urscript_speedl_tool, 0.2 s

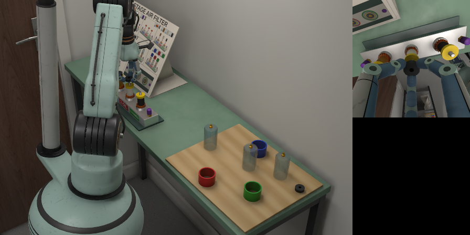R -185 1007 1635, 0 100 -1, -17 -1 -99, 23, tips 0 -19 146, 16 9 147, -17 11 146. Base. Camera 1991, -1 59 81, 100 1 0

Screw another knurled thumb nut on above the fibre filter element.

speedl(in_tool([0.001, -0.001, 0.035, 0.00, 0.00, 0.00]), a=5)
rq_move(240)
set_thumb([0.000, 0.000, 0.000])
set_index([0.000, 0.000, 0.000])
set_middle([0.000, 0.000, 0.000])
set_base([0.000, 0.000, 0.00])
